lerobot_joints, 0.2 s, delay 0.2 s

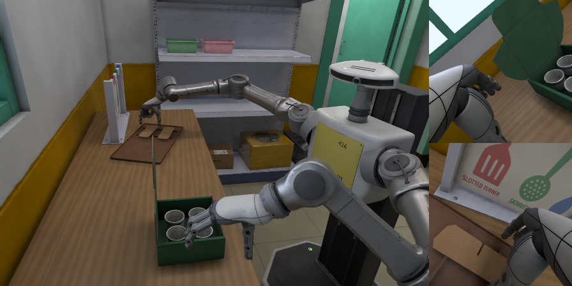R joints 63 90 -69 71 82 -52 34, 646 -758 50, 0 0 -100, 85 -52 0, 57, tips 11 2 134, 16 103 136, 7 47 80, -11 44 71. L joints 55 66 -23 114 73 -76 25, 672 281 178, 18 -9 -98, -86 46 -21, 104, tips 9 10 133, 25 -112 135, 6 -113 135, -11 -113 131. Torso joints 507. Base. Camera 863 694 619, -34 -84 -43, -93 36 4
{"right_j1.pos": 63.1, "right_j2.pos": 90.4, "right_j3.pos": -69.1, "right_j4.pos": 71.2, "right_j5.pos": 81.8, "right_j6.pos": -51.5, "right_j7.pos": 34.5, "right_grip.pos": 55, "right_thumb_x.pos": 10.6, "right_thumb_y.pos": 1.7, "right_thumb_z.pos": 134.0, "right_index_x.pos": 16.5, "right_index_y.pos": 103.1, "right_index_z.pos": 135.9, "right_middle_x.pos": 6.6, "right_middle_y.pos": 47.0, "right_middle_z.pos": 80.4, "right_ring_x.pos": -10.7, "right_ring_y.pos": 43.7, "right_ring_z.pos": 71.1, "left_j1.pos": 55.1, "left_j2.pos": 66.4, "left_j3.pos": -22.7, "left_j4.pos": 114.4, "left_j5.pos": 73.3, "left_j6.pos": -75.7, "left_j7.pos": 25.1, "left_grip.pos": 100, "left_thumb_x.pos": 8.8, "left_thumb_y.pos": 10.0, "left_thumb_z.pos": 133.1, "left_index_x.pos": 24.9, "left_index_y.pos": -112.4, "left_index_z.pos": 134.9, "left_middle_x.pos": 6.5, "left_middle_y.pos": -112.6, "left_middle_z.pos": 135.3, "left_ring_x.pos": -11.4, "left_ring_y.pos": -113.3, "left_ring_z.pos": 131.3, "t1.pos": 506.8, "forward.pos": 0.0, "left.pos": 0.0, "turn_left.pos": 0.0}

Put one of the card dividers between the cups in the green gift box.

{"right_j1.pos": 61.2, "right_j2.pos": 90.0, "right_j3.pos": -69.4, "right_j4.pos": 71.7, "right_j5.pos": 81.0, "right_j6.pos": -49.4, "right_j7.pos": 35.7, "right_grip.pos": 39, "right_thumb_x.pos": 12.6, "right_thumb_y.pos": 11.6, "right_thumb_z.pos": 129.5, "right_index_x.pos": 16.5, "right_index_y.pos": 90.0, "right_index_z.pos": 131.0, "right_middle_x.pos": 6.6, "right_middle_y.pos": 47.0, "right_middle_z.pos": 79.5, "right_ring_x.pos": -10.7, "right_ring_y.pos": 43.6, "right_ring_z.pos": 70.3, "left_j1.pos": 55.1, "left_j2.pos": 66.4, "left_j3.pos": -22.7, "left_j4.pos": 114.4, "left_j5.pos": 73.3, "left_j6.pos": -75.7, "left_j7.pos": 25.1, "left_grip.pos": 100, "left_thumb_x.pos": 8.8, "left_thumb_y.pos": 9.9, "left_thumb_z.pos": 133.1, "left_index_x.pos": 24.9, "left_index_y.pos": -112.5, "left_index_z.pos": 134.8, "left_middle_x.pos": 6.5, "left_middle_y.pos": -112.6, "left_middle_z.pos": 135.3, "left_ring_x.pos": -11.4, "left_ring_y.pos": -113.3, "left_ring_z.pos": 131.3, "t1.pos": 506.8, "forward.pos": 0.0, "left.pos": -0.2, "turn_left.pos": 0.0}
